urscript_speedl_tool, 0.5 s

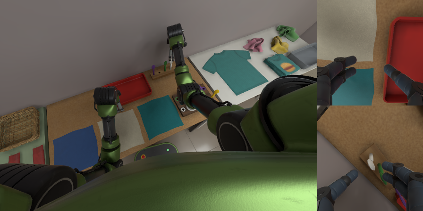R 100 634 691, 0 100 0, -19 0 -98, 43, tips 0 -31 146, 12 30 147, -12 30 147. L -237 643 301, 0 100 0, -34 0 94, 50, tips 0 34 146, 12 -33 146, -12 -33 146. Base. Camera 795, 0 91 42, 100 0 0

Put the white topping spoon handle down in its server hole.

speedl(in_tool([0.001, -0.002, 0.083, 0.00, 0.00, 0.00]), a=5) # right
rq_move(186) # right
set_thumb([0.000, 0.010, -0.002]) # right
set_index([0.000, -0.009, -0.002]) # right
set_middle([0.000, -0.008, -0.002]) # right
speedl(in_tool([0.000, 0.000, 0.000, 0.00, 0.00, 0.00]), a=5) # left
rq_move(154) # left
set_thumb([0.000, 0.000, 0.000]) # left
set_index([0.000, 0.000, 0.000]) # left
set_middle([0.000, 0.000, 0.000]) # left
set_base([0.000, 0.000, 0.000])
